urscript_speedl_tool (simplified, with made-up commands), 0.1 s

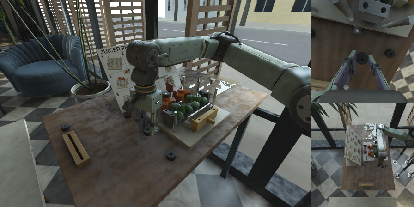R -31 352 390, 0 100 0, 80 0 -60, 30. Base. Camera 422, -1 54 84, 100 1 0

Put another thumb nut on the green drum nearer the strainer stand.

speedl(in_tool([0.127, 0.030, -0.141, 0.00, 0.01, -0.93]), a=5)
rq_move(212)
set_base([0.000, 0.000, 0.00])
